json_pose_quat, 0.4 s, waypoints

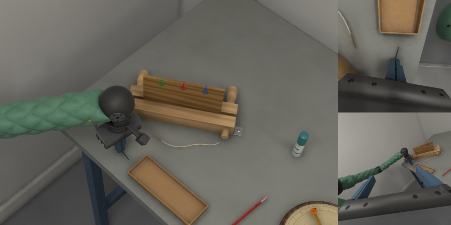R 613 -167 1210, 22 96 -18, 89 -27 -37, 110. L 815 338 832, 0 0 -100, -100 5 0, 1. Camera 386 -317 2165, 38 41 -83, 77 -64 3
{"right": {"position": [0.613, -0.167, 1.210], "rotation": [0.489, -0.681, -0.353, -0.416], "gripper": 0.110}, "left": {"position": [0.815, 0.338, 0.832], "rotation": [0.000, 0.689, -0.724, -0.001], "gripper": 0.001}}

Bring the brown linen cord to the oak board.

{"right": {"rotation": [0.489, -0.680, -0.353, -0.417]}, "left": {"position": [0.818, 0.338, 0.848], "rotation": [-0.010, 0.694, -0.720, 0.009]}}
